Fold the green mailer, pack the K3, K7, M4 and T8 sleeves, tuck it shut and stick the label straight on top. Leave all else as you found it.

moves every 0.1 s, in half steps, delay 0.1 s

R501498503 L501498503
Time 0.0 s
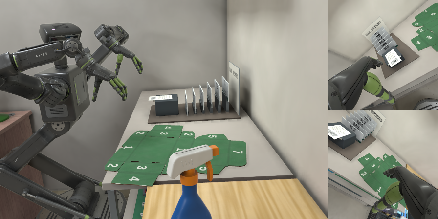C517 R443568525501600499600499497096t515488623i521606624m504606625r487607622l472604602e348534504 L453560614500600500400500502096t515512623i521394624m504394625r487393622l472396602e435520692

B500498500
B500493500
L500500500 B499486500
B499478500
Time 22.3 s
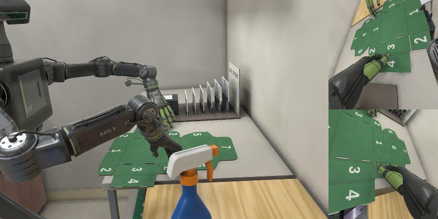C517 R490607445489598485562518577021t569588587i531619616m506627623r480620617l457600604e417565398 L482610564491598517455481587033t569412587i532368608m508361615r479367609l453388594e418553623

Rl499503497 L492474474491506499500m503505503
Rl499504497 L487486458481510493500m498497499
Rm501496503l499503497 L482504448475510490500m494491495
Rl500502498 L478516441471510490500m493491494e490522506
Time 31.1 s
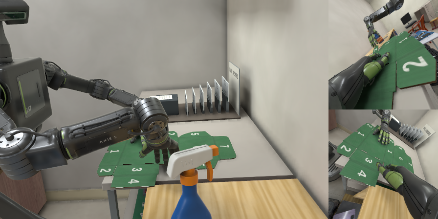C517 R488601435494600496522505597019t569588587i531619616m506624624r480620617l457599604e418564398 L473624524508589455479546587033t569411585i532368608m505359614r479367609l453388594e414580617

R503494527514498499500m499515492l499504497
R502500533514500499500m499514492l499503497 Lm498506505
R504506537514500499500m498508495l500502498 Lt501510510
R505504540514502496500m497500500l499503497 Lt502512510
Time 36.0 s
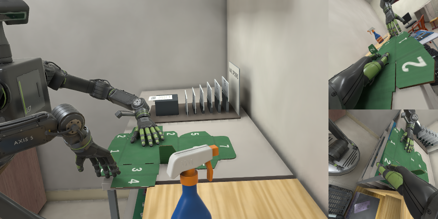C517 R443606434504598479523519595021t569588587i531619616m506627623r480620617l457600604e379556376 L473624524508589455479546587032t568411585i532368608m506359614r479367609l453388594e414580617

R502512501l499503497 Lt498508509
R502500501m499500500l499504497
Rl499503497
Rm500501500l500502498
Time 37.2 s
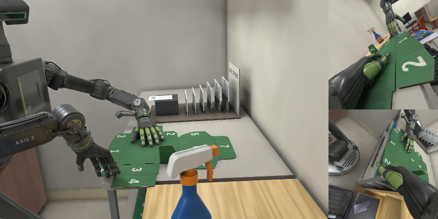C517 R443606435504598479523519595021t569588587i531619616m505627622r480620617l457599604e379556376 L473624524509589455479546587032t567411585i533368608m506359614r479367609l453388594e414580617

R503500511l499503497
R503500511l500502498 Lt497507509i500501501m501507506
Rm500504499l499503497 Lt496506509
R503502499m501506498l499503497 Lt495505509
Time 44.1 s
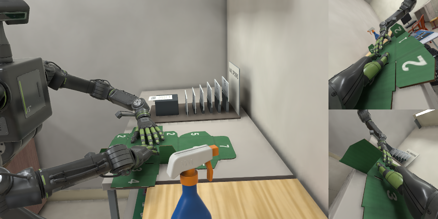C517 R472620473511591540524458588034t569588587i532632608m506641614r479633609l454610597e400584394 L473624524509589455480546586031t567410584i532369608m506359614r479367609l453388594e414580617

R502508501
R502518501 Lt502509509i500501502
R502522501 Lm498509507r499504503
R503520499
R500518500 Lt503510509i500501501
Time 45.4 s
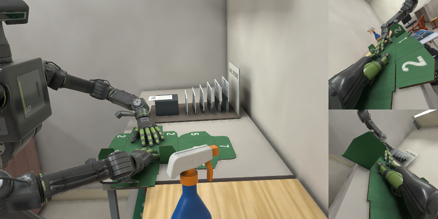C517 R472623473512590543524456586033t569590584i532633607m506643612r479634608l454612595e399586395 L473624524509589455480546587031t567410584i532369608m505359614r479367609l453388594e414580617

Ri500497502m499494505 Lt502508509
Rt501494507r500495504l499501499 L500536504t501508509
Rt501493507i500496503m500493506l499501498 Lm500509507
Rt500494507l499501497 Lt504510508r501504503
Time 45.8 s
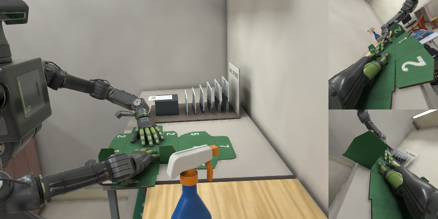C517 R472623473512589544524454586033t568591583i532633607m505643612r479635607l454612595e399587395 L473624524509589455480546587031t567409585i532369607m505359614r478367609l453388594e414580617

R501528498t500492508m500493506r500495504 L500534504t503508507i500503503m500507505r501503502l502504503
R501530498t501492508i500496503m500492506r500495504l500501498 L500516504t503504504m500501501r500501501l502507505
R501532498t500492508r500494504l500502497 L499494506t502503503i500502502m501500500l502508505
Rt500492508l500502497 L509474524520502502500t502503502i500503502m500502501r501502502l500500501
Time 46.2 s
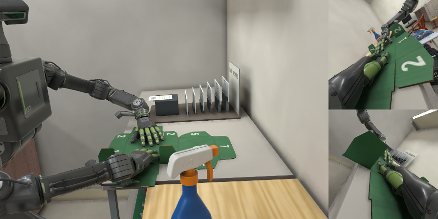C517 R472623473512589545524454585032t568591584i532632607m506643613r479634608l453612595e399587395 L473624524509589455479546587031t567409584i532368608m505358613r479367608l454390596e414580617

Rt499491509m499492505l499503496 L523460548528504504500t500501500i499505504m500505503r501505503l501500500
Rt501490509r499494504l499502496 L536456565531506506500i499508506m500509506r501507505l502506503
Rt500490510m499492505l499504494 L540466574534506508500t497498499i499510506m500512508r501510506l503509505
R499534497t498491510m499492506l500501498 L541472572536506509500t495496498i499508504m500513508r501511506l502507504e530446492
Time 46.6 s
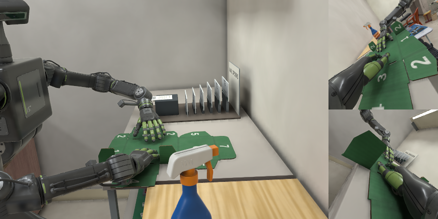C517 R472623473511589545524454585033t568589584i533632608m506642613r479633608l453613594e399587395 L477617534505596471481529594028t567412586i531374613m506363617r480372612l456395599e417571619

Rt499490510r499495504l500499502 L541472570536506509500t495496498i499507503m500511506r501509505l502507503
R499534497t500490511 L543472569534506508500t502501501i500500499m500501500r500501501l499498499
Rt501489511 L543474569534506508500t505504502i500498499r500498499
R500534496 L544474564536506509500
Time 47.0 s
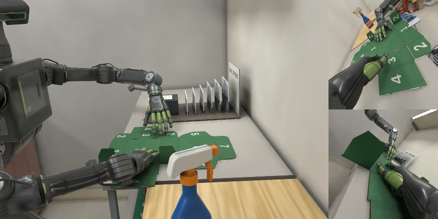C517 R472623474511589545524454585033t568588585i532631608m506641614r479633609l453613594e399587395 L485611551498600496484503599014t564408585i530383617m506375624r481382618l458403603e423560617

Rt500490511 L543476562534506508500
L533494542527504506500t501501500
Rt498491511l500499500 L518514517515502502500
R499532497t499489512i499498501 L508518502
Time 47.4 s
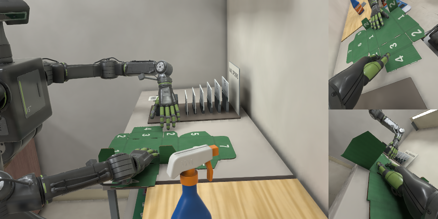C517 R472623474511589545524454585033t568589585i533631609m506641614r479633609l453613595e399587395 L493607564492598519488480597021t568412587i531381616m506372622r481380617l457399602e430554610

hold
Ri500499501m499493505 L503514499503500502500
Lm497502501
Rr500496503
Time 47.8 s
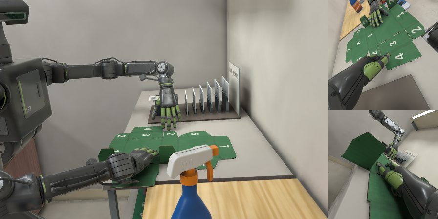C517 R472622474511589545524454585032t568588586i532630609m505641614r478632609l453611595e399587395 L493608565492598520489479597021t569413587i530381616m508371621r481380617l457399602e431554609

Rt500488511 L503508495503500502500m497502502
Ri499500500 L506502490502500501500m496502502
Ri500500499 L508500491
R500534496r500497503
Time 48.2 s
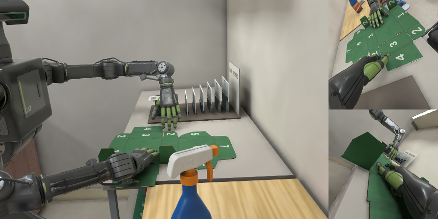C517 R472623474510589545524454585033t568588586i532631609m506641614r479632609l453611595e399587395 L494607564492598520489479597021t569413587i530381616m505373623r481380617l457399602e431554609

Rm499494504
Rt499489512i500501500 L501502498500500500500
Lm500501500
Rr500496502 L503506499
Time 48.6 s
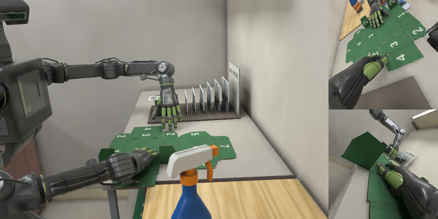C517 R472623474511589545524454585033t568588586i532632608m506641614r479633609l453611595e399587395 L494607564492598520489479597020t569413587i530381616m504373623r481380617l457399602e432554608

Rt500488512 L503512499m501500500
Rt501487511 L503500499
Rm499494505
L503500499m501500500
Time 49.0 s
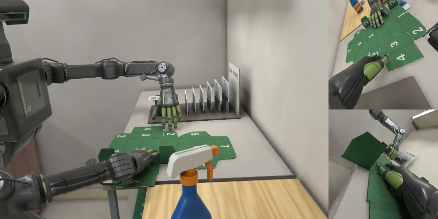C517 R472623474510589545524454585033t568588586i532632608m506641614r479633609l453611595e399587395 L494607564492598520489480597021t569413587i531381616m505373623r481380617l457399602e431555608

Rt501488511m499494505
Lm501499499
hold
Rm498494504
Rr499497502 L500500496
Rt500489511 L500500493
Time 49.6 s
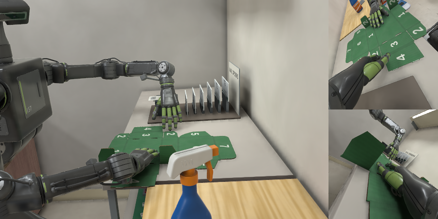C517 R472623474511589545524454585034t568588585i532632608m506641614r479633609l453611595e399587395 L494607564492598520489479597021t569413587i530381616m506372622r481380617l457399602e432554608

L501500491
Rr499497503 L502500489
Rt499489511 L502500489
Rt499490511 L502500489
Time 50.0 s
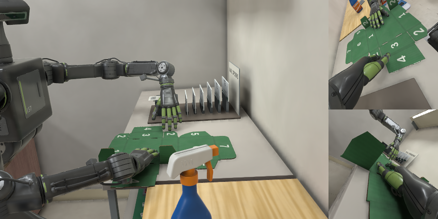C517 R472623474510589545524454585034t568588585i532632608m506641614r479633609l453611595e399587395 L494607562492598520489479597020t569413587i530381616m506374623r481380617l457399602e432555608

Rt498490511 L501502491
Rt498491511 L501502494
Rt497491511r499496502 L502502501m500494498
Rt497492511 Lm500493497
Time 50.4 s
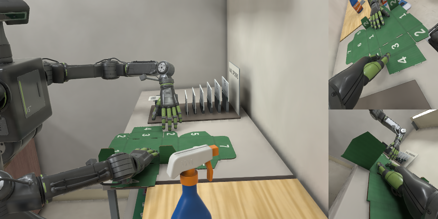C517 R472623473511589545524454585033t568589585i532632608m506641614r479633609l453611595e399587395 L494607561492598520489479597019t569413587i530381616m506377624r481380617l457399602e432555607

Rt496492511 Lm500493497
Rt496492511
Rt497491511 Lm500493496
Rr500496503
L501500498m500492496
L501496498497500501500m500492496
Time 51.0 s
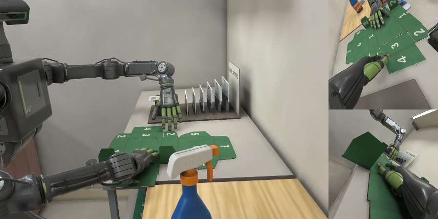C517 R472623473510589545524454586033t567589586i532632608m505641614r478633608l453611595e399587395 L494607562492598520489479597020t569413587i530381616m506375624r481380617l457399602e432555607

L502492497494500499500m500492495
L500490496491500499500
L500490496489500498500
Rm500494505r501496504 L501488494489500498500m500491495
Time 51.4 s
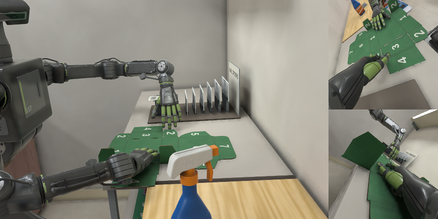C517 R472623474510589545524454586033t567589586i532632608m505641614r478633608l453611595e399587395 L494606562493598516488483598020t569413587i531381616m505374623r481380617l457399602e431555609

L500488493487500499500
Rt497492511 L501488491487500499500m500490495
Rr501496503 L501490487485500498500
Rm500493504 L500490484484500500500m500489494
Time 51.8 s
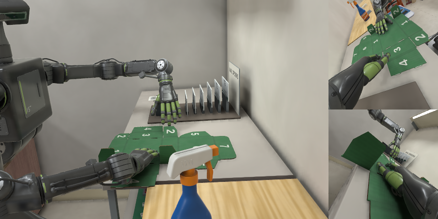C517 R472623473511589545524454585032t567590586i532632608m505641614r479633609l453611595e399587395 L493603561494600507487492599020t569413587i531381616m505375624r481380617l457399602e430556611

Rt497492510 L499492481484500500500m500488493
Rt496492510 L500494477487500499500
L499496469487502499500m500488493
Rt499491510 L498500464484502500500
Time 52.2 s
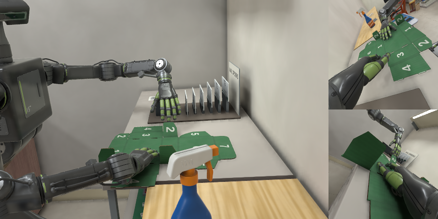C517 R472623473511589545524454585032t567590586i532632608m505641613r479633609l453611595e399587395 L493600557496600495487504599022t569413587i531381616m507370621r481380617l457399602e428557612

Rt500490509 L498504460486500501500
Rt501490509 L499504458487498499500m499501501
Rt501490509m500493505 L499506453491500499500m499504503
Rt500492510r500495503 L499512451496500500500m499505503e508506486
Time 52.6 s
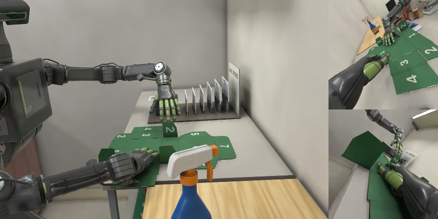C517 R472623473511589545524454585033t567589585i532632608m506641613r479633609l453611595e399587395 L493601549497599485487514598026t569413587i530381616m506363617r481380617l457399602e428561612

Rt500491510m499493506 L498520448502500501500m499506503e514502480
L499526451506500501500m499507504
Rt501490509 L499530458509500501500m499509505
Rt502490509 L500532468511500502500m499510506
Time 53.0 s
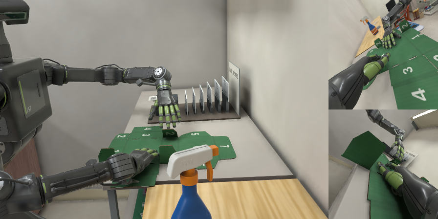C517 R472623473511589545524454585032t567590585i532632608m506642613r479633608l453611595e399587395 L492605537497599485487514598024t569413587i530381616m505365618r481380617l457399602e431562607

Ri500499501 L501532478511500502500m499511506
Rm499492506 L501532487509500501500m500512506
Rr499495504 L500524496m500512506
L502512501m500510505
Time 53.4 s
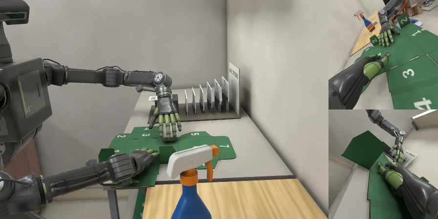C517 R472623473511589545524454585033t567590585i533632608m506642613r480633608l453611595e399587395 L492611532496600491488508599020t569413587i531381616m505374623r481380617l457399602e433563603

L502504501502500501500m500506503
Ri499498501m498491506r499494504
Lm500505502
Rt501491509 L503486515506500501500m500504502
L504456537512500503500
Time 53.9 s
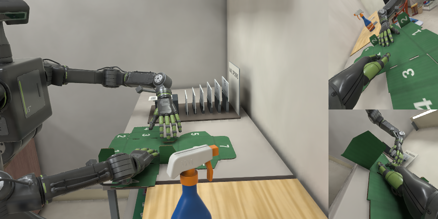C517 R472623473511589545524454585032t567590585i532632608m506641614r479633609l453612595e399587395 L492611532496600491488508599020t569413587i530381616m505375624r481380617l457399602e433564603

L506438557517500503500m500501501
L506446573521500503500m500497499e500452516
Ri500499501r499495504 L500468581522500501500m500495498e489460526
L483488578519502499500m500496498e478474538
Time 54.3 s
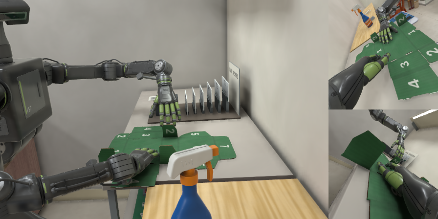C517 R472623473511589545524454585032t567590585i532632608m506641614r479633609l453611595e399587395 L493600546494600504487495599019t569413587i530381616m505376625r481380617l457399602e433556606

Rm498491506 L455504562514502499500m500497498
L429508542509500496500
Rt501491508 L413510531506500494500
L409510526507500492500
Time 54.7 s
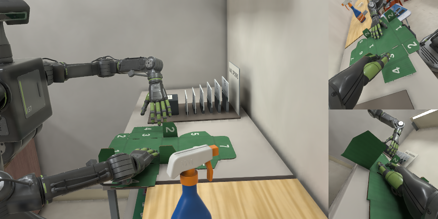C517 R472623473511589545524454585032t567590585i532632608m506641614r479633609l453611595e399587395 L481600558497599514488486598021t569413587i530381616m505373622r481380617l457399602e425553617

Rt501492508 L407510525506500494500
Rt500493508r499494504 L408510523506500494500
L410510524506500494500
Rm498491507 L411512522506500494500
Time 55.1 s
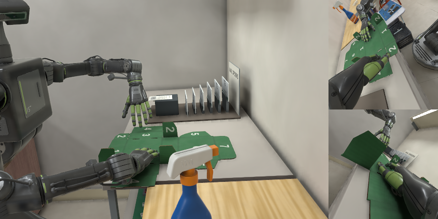C517 R472623473511589545524454585032t567590585i532632608m506641614r479633609l453611595e399587395 L461602564503598518487482598021t569413587i530381616m505372622r481380617l457399602e409553630

Rt499493508 L431516516503500495500
L464524502501500498500e471496513
Rt499494508 L490524497e494498503
Rt499494508 L500512496
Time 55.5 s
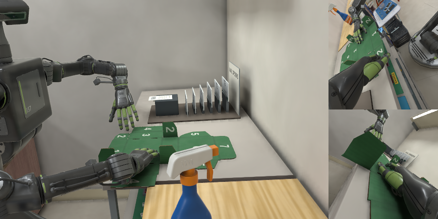C517 R472623473511589545524454586032t566590585i532632608m505641614r478633609l453611595e399587395 L448606566506598520486481597021t569413587i530381616m505372622r481380617l457399602e397552636

Rt498494508 L504504498
Rt498494508
Rt498494508m499491506r500495504
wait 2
L505502499
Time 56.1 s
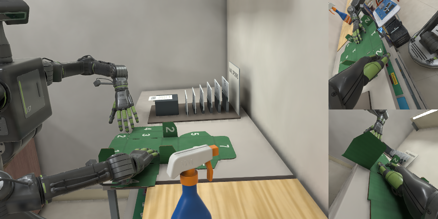C517 R472623473511589545523454585032t566590585i532632608m505641614r478633609l453611595e399587395 L448607566506598520486481597021t569413587i530381616m505372622r481380617l457399602e397552636

L506504497
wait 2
Rm500491506
Ri501499501r501495504 L503502499
L503508499
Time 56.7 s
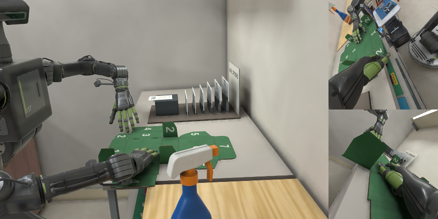C517 R472623473511589545523454585032t566590585i532632608m505641614r478633609l453611595e399587395 L449608566506598520486481597021t569413587i530381616m505372622r481380617l457399602e398552636

L503512499
Rr501494504 L503500499
Rt498493508
hold
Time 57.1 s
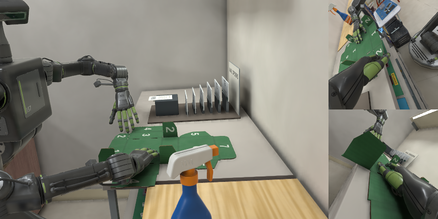C517 R472623473511589545524454585032t566590585i532632608m505641614r479633609l453611595e399587395 L449608566506598519486482597021t569413587i530381616m505372622r481380617l457399602e397552636

hold
Rt497495508i500499501
Rt496496508
hold
Rt496495508m500491507 L502500497m500501501
Rt498494508 L502500492
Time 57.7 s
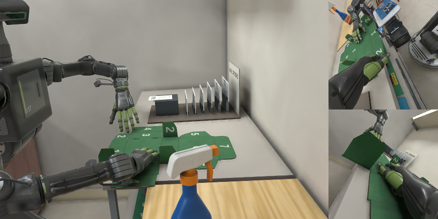C517 R472623473511589545524454585031t566590585i532632608m505641614r479633609l453611595e399587395 L449608565506598520486481597021t569413587i530381616m505372622r481380617l457399602e398552636

Rt498493508 L502500489
L502500489m501500500
L501500491
Rt497494508i500499500 L502502492
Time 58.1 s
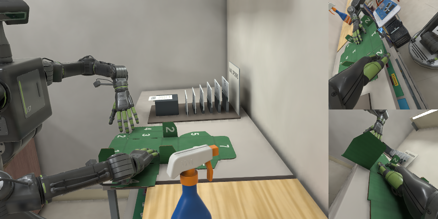C517 R472623473511589545524454585032t566590585i532632608m506641614r479633609l453611595e399587395 L449608564506598520486481597020t569413587i530381616m505374624r481380617l457399602e399552635

Rt496495508 L501502494m501497498
Rt496496508m500491506 L503500499
Rr500495503 Lm502494497
Rt496495508 L503502499m502494497
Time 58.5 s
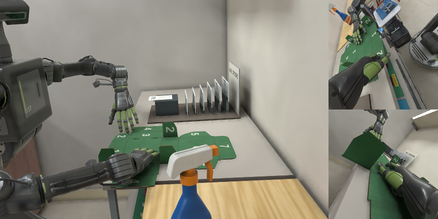C517 R472623473511589545524454585032t566590585i532632608m506641614r479633609l453611595e399587395 L448607563506598520486481597019t569413587i530381616m505376624r481380617l457399602e399552635

Rt498493508
Rr501495504 Lm501494497
Rt499493508
Rt498494508m500490506 Lm502493496
L501498498497500501500
L501496498495502501500m502492496
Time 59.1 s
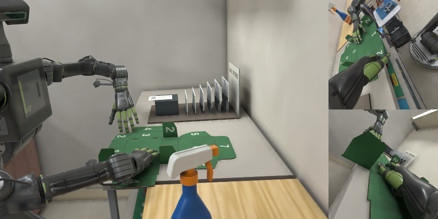C517 R472623473511589545524454585031t566590585i532632608m506641614r479633609l453611595e399587395 L449608563506598520486481597020t569413587i530381616m505375623r481380617l457399602e399552635

Rm500491506 L502492497493502500500
Ri500500501 L502490497491502499500
Rr500495504 L501488494489502498500m501492495
L502488492488502500500
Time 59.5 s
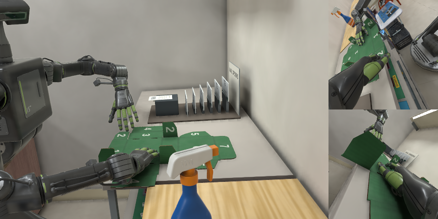C517 R472623474511589545524454585032t566590585i532632608m506641613r479633609l453611595e399587395 L449606564506599515486486598020t569413587i530381616m506374624r481380617l457399602e397552636

Rm500491507 L501488491487502499500m501491495
L502490489485502498500m501490495
L501490487485502498500m501489494
Ri500499501 L503490483487502499500
